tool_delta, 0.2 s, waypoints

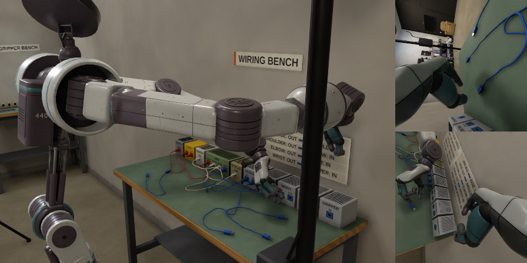R 489 434 1235, 20 98 -1, 4 0 100, 14, tips 24 34 133, 26 83 136, 9 55 93. L 313 650 1325, 63 71 -31, 42 2 91, 14, tips 21 -34 153, 23 -82 154, 8 -54 93. Base. Camera 739, 0 27 96, 100 2 0

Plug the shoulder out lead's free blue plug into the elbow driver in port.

R500500500500500500499t500499500i499499500m500500500 L503499504499500499499t500500500i500500500m500500500 B500500500
